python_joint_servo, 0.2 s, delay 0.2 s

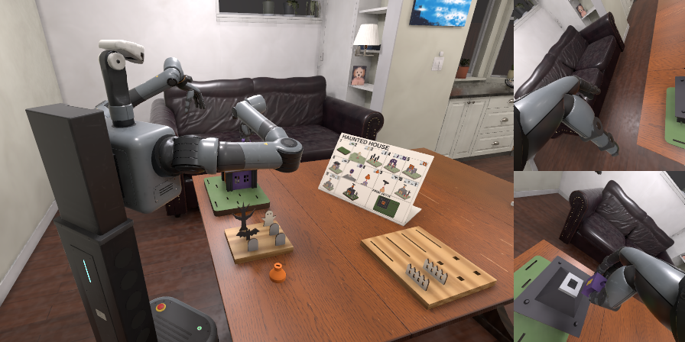R joints 58 68 -43 118 79 -65 19, 582 -119 249, 3 4 -100, 74 67 4, 30, tips 16 24 123, 26 70 125, 6 70 124, -14 42 57. L joints 69 64 -35 116 67 -98 58, 582 168 371, 0 0 -100, -100 0 0, 96, tips 17 13 122, 29 -106 123, 6 -107 125, -18 -107 121. Torso joints 587. Base. Camera -508 -747 673, 81 42 -42, 46 -89 1
right.servo_j([1.014, 1.189, -0.746, 2.051, 1.384, -1.135, 0.329])
right.gripper.move(0.030)
right.move_thumb(0.016, 0.024, 0.123)
right.move_index(0.026, 0.070, 0.125)
right.move_middle(0.006, 0.070, 0.124)
right.move_ring(-0.014, 0.042, 0.057)
left.servo_j([1.206, 1.108, -0.614, 2.018, 1.176, -1.716, 1.008])
left.gripper.move(0.096)
left.move_thumb(0.017, 0.013, 0.122)
left.move_index(0.029, -0.106, 0.123)
left.move_middle(0.006, -0.107, 0.125)
left.move_ring(-0.018, -0.107, 0.121)
torso.move(0.587)
base.move(0.000, 0.000, 0.000)

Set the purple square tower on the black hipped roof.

right.servo_j([1.031, 1.141, -0.778, 2.105, 1.344, -1.143, 0.381])
right.gripper.move(0.015)
right.move_thumb(0.022, 0.059, 0.110)
right.move_index(0.024, 0.052, 0.119)
right.move_middle(0.006, 0.053, 0.117)
right.move_ring(-0.013, 0.043, 0.057)
left.servo_j([1.208, 1.107, -0.613, 2.016, 1.177, -1.718, 1.007])
